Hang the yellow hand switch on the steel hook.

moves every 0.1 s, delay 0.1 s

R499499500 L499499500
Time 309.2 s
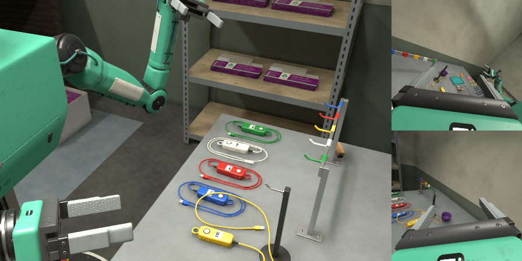C535 R477602342595508531531457415110e359652287 L505591509543507410420457458110e459677555

L501503496501500500500
L504510490503499501500
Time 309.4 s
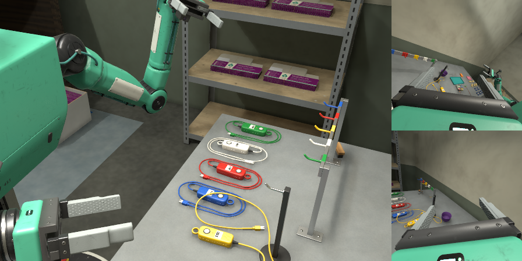C535 R477602342595508531531457415110e359651287 L505591508543508410420457458110e458677554

L507520479505498503500
L510530469508497505494
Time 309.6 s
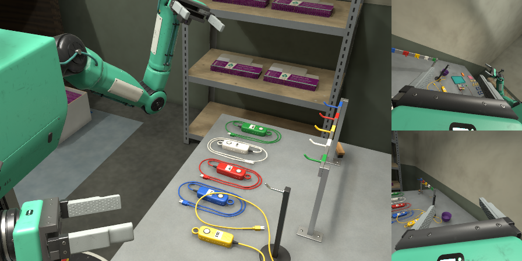C535 R477602342595508531531457415110e359651287 L507595504544512411421457455110e457678554

L511536463509496505500
L509537462510496505494
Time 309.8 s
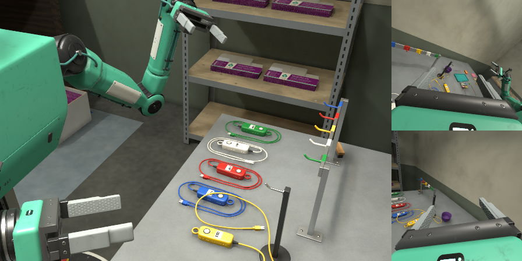C535 R477602342595508531531457415110e359651287 L510603496546520413424457450104e455680554

L506537461510497505500e495505498
L505538460510496505494
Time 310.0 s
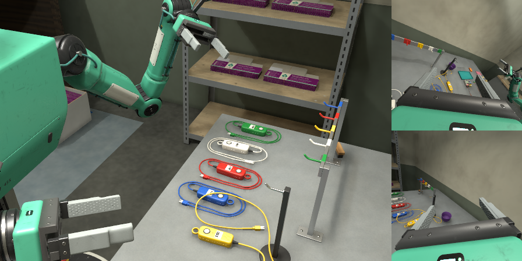C535 R477602342595508531531457415110e359651287 L512612487547528416427459445098e454681554

L503537461510496505500
L500537461510496506493
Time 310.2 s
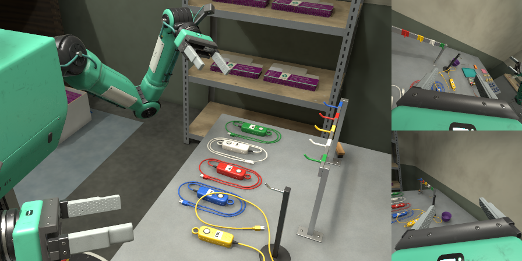C535 R477602342595508531531457415110e359651287 L513620478548536420431460440092e453682554

L498537461510496506500e506500496
L497537461510496505493
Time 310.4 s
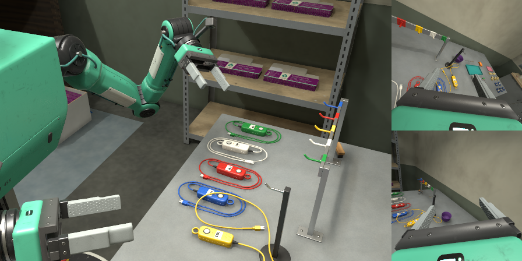C535 R477602342595508531531457415110e359651287 L513629470549544425434462435085e454681553

L496537460510496505500
L494537460510496505493
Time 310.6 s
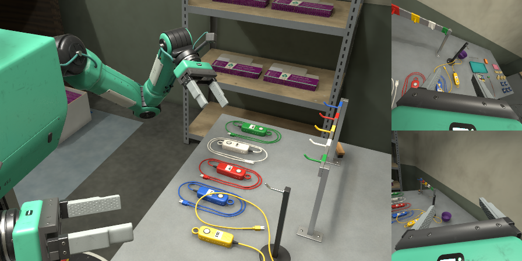C535 R477602342595508530531457415110e359651287 L512637461549551430438464430078e457681551

L493537462510496505500e517505476
L492537462511496506495e519508469
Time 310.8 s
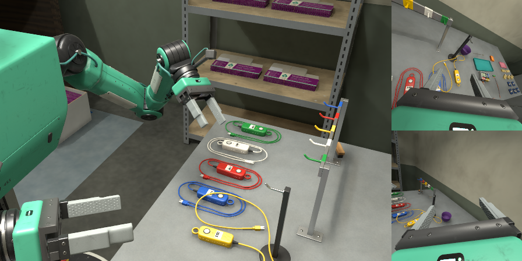C535 R477602342595508531531457415110e359651287 L511645453549558435441467426071e460682546

L491537462511496506500e518508465
L491537463511496506496e516509462
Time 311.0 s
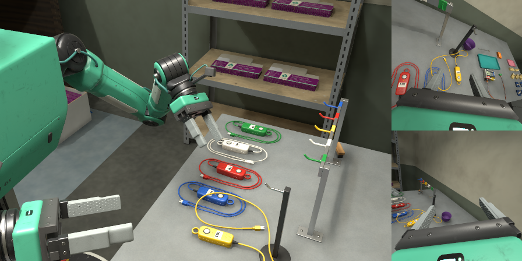C535 R477602341595508531531457415110e359651287 L509654444548566442445471422066e464684538

L490539464512495506500e516507462
L490538465513495506500e523494471
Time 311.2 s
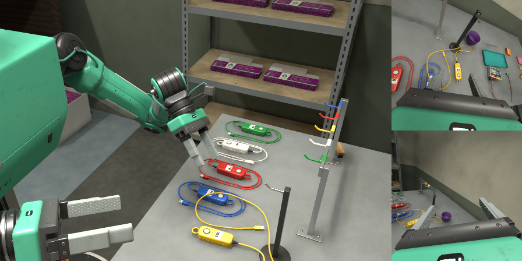C535 R477602341595508531531457415110e359651287 L507663436547573450449476417062e468686530

L491538467514495507500e530482477
L492540470515494508500e533478476
